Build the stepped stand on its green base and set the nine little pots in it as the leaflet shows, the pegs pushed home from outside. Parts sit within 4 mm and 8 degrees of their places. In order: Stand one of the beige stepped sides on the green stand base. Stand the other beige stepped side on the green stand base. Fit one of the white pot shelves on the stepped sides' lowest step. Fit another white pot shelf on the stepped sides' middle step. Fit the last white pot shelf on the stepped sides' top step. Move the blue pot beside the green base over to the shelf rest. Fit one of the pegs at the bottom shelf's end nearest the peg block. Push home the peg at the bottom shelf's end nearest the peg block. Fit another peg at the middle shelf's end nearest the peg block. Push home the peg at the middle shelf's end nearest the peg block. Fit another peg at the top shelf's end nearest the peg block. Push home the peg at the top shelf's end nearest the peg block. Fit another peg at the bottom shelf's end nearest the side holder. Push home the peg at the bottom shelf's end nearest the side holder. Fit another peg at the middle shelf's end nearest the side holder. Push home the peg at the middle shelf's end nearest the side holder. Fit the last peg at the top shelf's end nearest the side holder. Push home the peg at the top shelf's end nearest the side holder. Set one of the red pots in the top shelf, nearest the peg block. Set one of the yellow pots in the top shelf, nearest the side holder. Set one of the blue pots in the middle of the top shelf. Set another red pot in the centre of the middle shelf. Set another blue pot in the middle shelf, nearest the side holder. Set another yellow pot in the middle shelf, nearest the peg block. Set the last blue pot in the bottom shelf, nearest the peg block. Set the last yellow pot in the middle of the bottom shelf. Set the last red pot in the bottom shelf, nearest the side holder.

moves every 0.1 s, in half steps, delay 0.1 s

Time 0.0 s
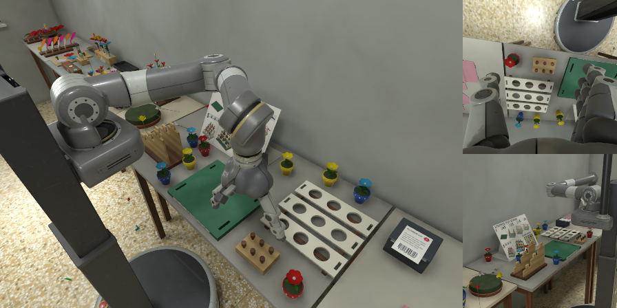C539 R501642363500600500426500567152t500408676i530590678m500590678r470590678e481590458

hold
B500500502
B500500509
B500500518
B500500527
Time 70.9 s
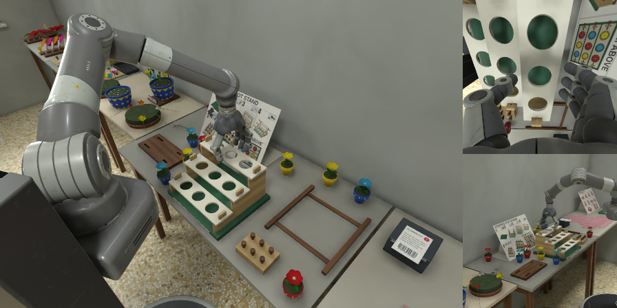C539 R488669462500600501573499568088t500443676i530554678m500554678r470554678e404553438

hold
hold
hold
Rt500498501i500504501m500502501r500504501
Rt500490503i500516500m500511502r500516500
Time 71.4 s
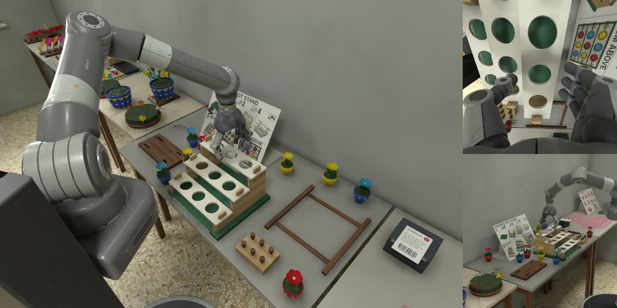C539 R488668462500600501573500568088t500443676i530554678m500554678r470554678e404553437

Rt500480503i500542496m500522502r500542496
Rt500471501i500556486m500525501r500558484
Rt500475499i500547484m500526498r500547483
Ri500528485r500529484
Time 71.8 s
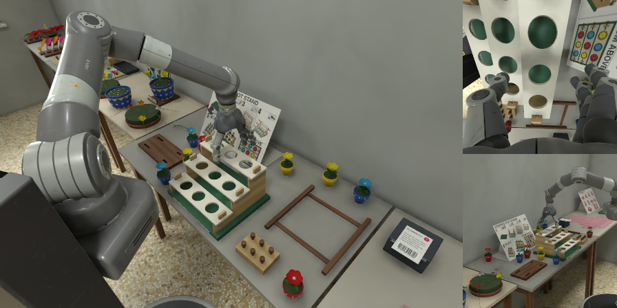C539 R488668462500600501573500568135t500420679i530603672m500578680r470603672e404553437

Rt500491497i500515489r500514490
Rt500495498i500508493r500508493
hold
R492494500500498500500t500506499m500491500
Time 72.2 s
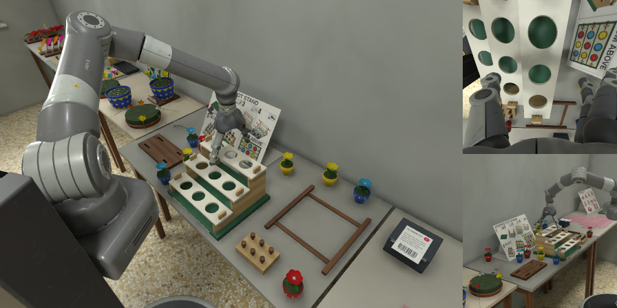C539 R488668462500600501573500568152t500408676i530622659m500591678r470623658e404553437

R476482503500494500500t500511500m500488500
R456474506499490498500t500511499m500489499r500501500
R438474509499486498500t500509499m500490499
R422478509500482500500t500508499m500489499e441474473
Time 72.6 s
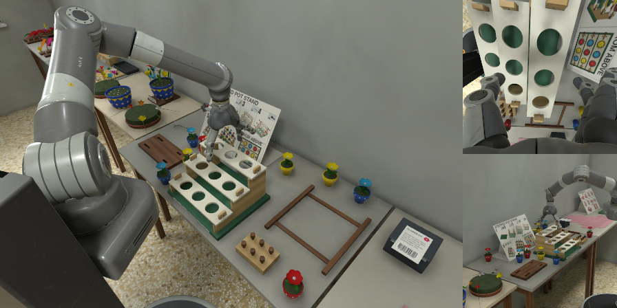C539 R481664463501600501569499572136t500419676i530621660m500578678r470626656e400549435

R410480511498478501500t500507500m500488500e435476468
R404484512498476501500t500507500m500488500e434476464
R402488513500476500500t500507500m500487500e437478461
R404498512501476502500t500507500m500487500e442486464
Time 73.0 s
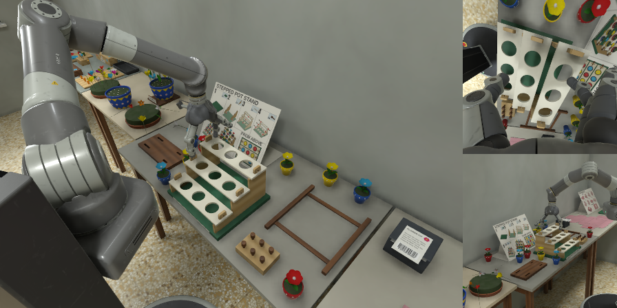C539 R461660466501600501556499583113t500427676i530621660m500564678r470625657e385543428

R406514512499478502500t500508500m500487500
R410530511498478501500t500508500m500487501
R411544510498478501500t500509499m500488500
R418552510500480500500t500510500m500495500e456528485
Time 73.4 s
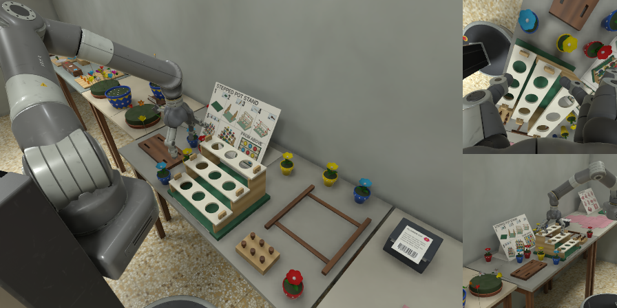C539 R440664468500600500540500592090t500435676i530621660m500548678r470625657e373542421

R420558510500482500500t500510500m500496500e457534489
R422562509501482502500t500510500m500498500e464534491
R424562511501482502500t500510500e466534491
R436554507500484500500t500511500e471532492
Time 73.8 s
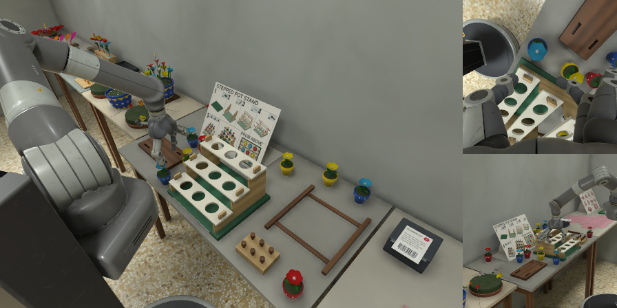C539 R422678470500600500526500596074t500446676i530621660m500543678r470625657e364549418

R450540506502488499500t500504500i500502498m500490499r500499501e477524492
R468524503502492501500t500502500i500503497m500499500r500499500e486512494
R487510499t500504499m500495499
Rt500503500i500505496m500504500r500501499
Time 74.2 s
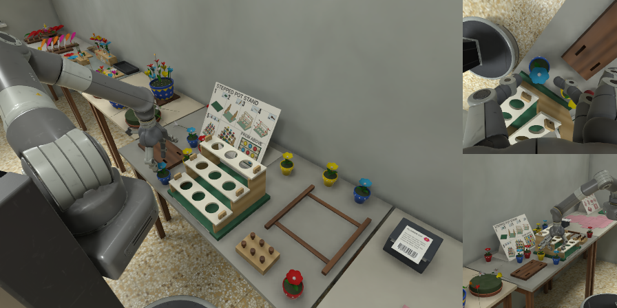C539 R412686472500600500518500598063t500452676i530620661m500539678r470623659e358555416

Rt500503500r500505496
Rr500505496
hold
hold
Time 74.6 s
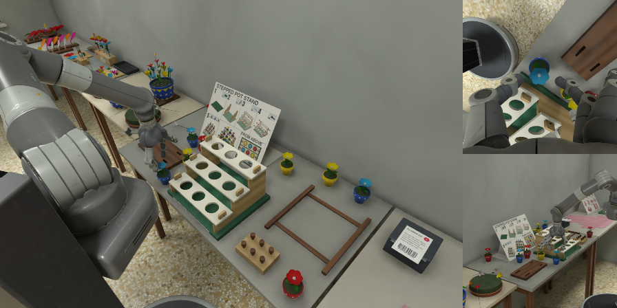C539 R412686472500600500518500598062t500455676i530625657m500541678r470625657e358555416

R504522499t500497500m500504500
R504546499
R502562499
R502564499e503548518
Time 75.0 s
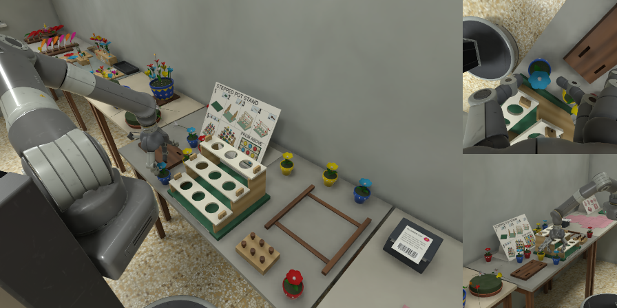C539 R413692471500600500518500598067t500454676i530625657m500544678r470623658e359558418

R502552499e499544513
R500536500500500500500
R500520500
hold
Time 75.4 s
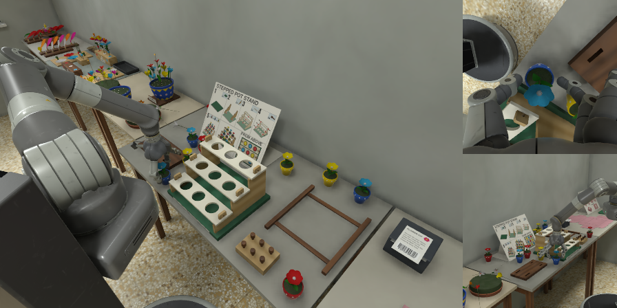C539 R413703471500600500518500598069t500453676i530625657m500545678r470623658e359567421

hold
hold
Rt500504500m500496500
Rt500511500m500489500
Rt500503500i500498502m500496500r500500499
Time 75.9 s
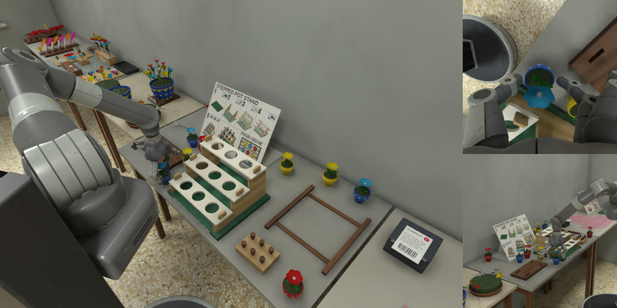C539 R413703471500600500518500598066t500454676i530625657m500543678r470623658e360567422

Rt500502500i500499500m500498500r500501499
Rt500501500m500499500
Rt500505499i500499501m500493499r500502498
Rt500508499i500497502m500489498r500498502
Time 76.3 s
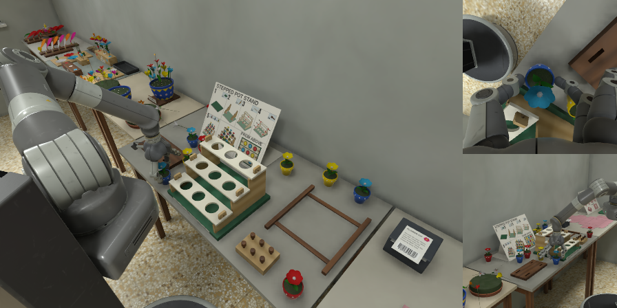C539 R413703471500600500518500598058t500458676i530621661m500539678r470622660e360567422

Rt500509499i500494504m500488498r500493505
Ri500491507m500488498r500492506
R500496500i500492506r500492506
R500490500i500492505r500492505
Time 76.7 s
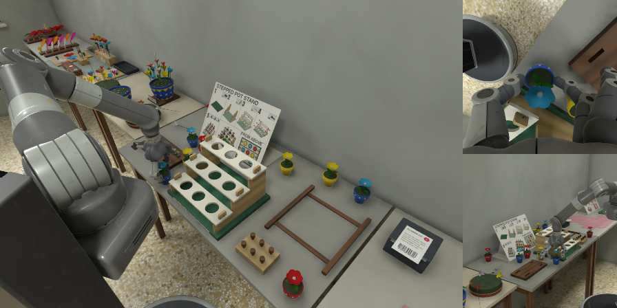C539 R413703471500600500518500598054t500460676i530615665m500537678r470614666e360567422

R502478499i500492505m500488498r500492505
R504464499i500492505r500493504
R509440495i500492505r500492504
R518418491t500508498i500492504r500493504e503438481
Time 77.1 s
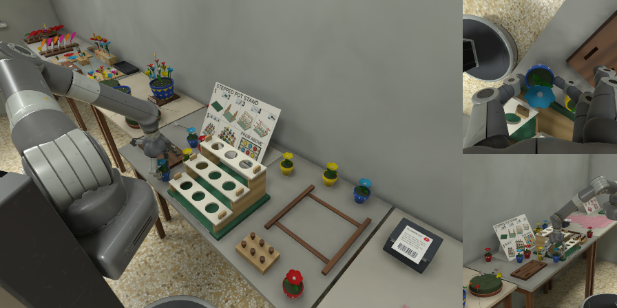C539 R413697471500600500518500598054t500460676i530605672m500537678r470605671e360564421

R535410484i500495502r500493503e510436483
R550414478i500496502r500494503e522436488
R561420475i500496502e531438493
R571428472e536444496
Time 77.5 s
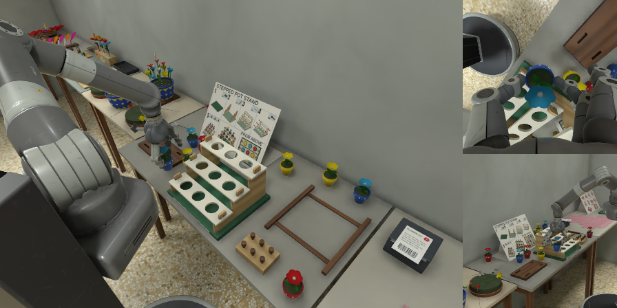C539 R422677467500600501518499598054t500460676i530598675m500538678r470597675e362549417

R578438468e542452503
R584450464e548458507
R589460463e553466512
R593468462e557474517
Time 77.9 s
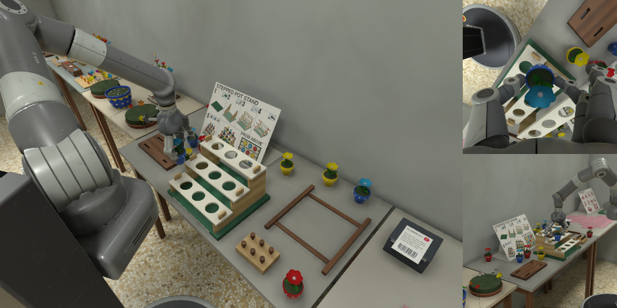C539 R440664460500600501518499598054t500460676i530595676m500538678r470595676e371537417

R595474461e559478519
R595478461e564482520
R595480461e566484519
R595478461e567486517
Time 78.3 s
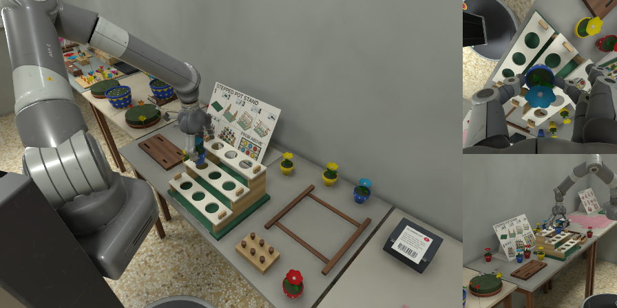C539 R461659451500600500518500598054t500460676i530595676m500538678r470595676e385532421

R595480461e568488514
R595480459e570490514
R595478461499498498500e572492511
R595480461e573496509
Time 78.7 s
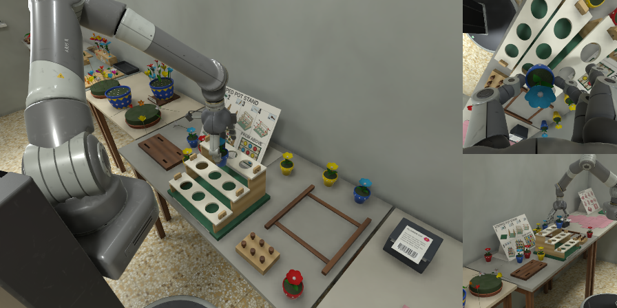C539 R482654442500600500518500598054t500460676i530595676m500538678r470595676e401529424

R595482459e575500508
R595484459e576502506
R595490461e581508507
R595502461e583516506
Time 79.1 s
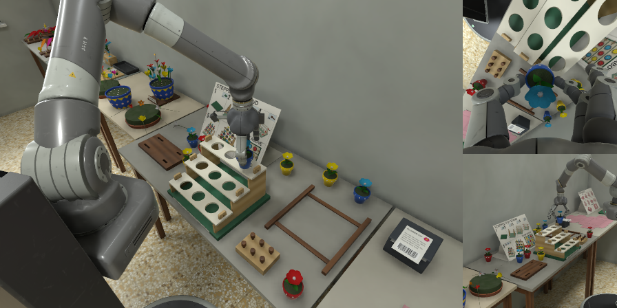C539 R503651433500600500517500598054t500460676i530595676m500538678r470595676e418528426

R591522460e586528509
R585542464e586540511
R578558468e584548512
R574566469e581554509
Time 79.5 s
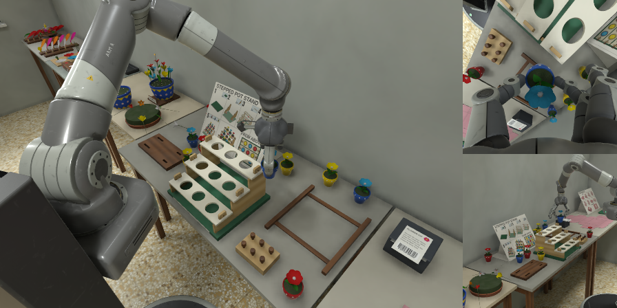C539 R523657425500600500517500598054t500460676i530595676m500538678r470595676e438534428

R572568469e580556503
R571568470e579560499
R571570470e577560493
R571570472e576566489
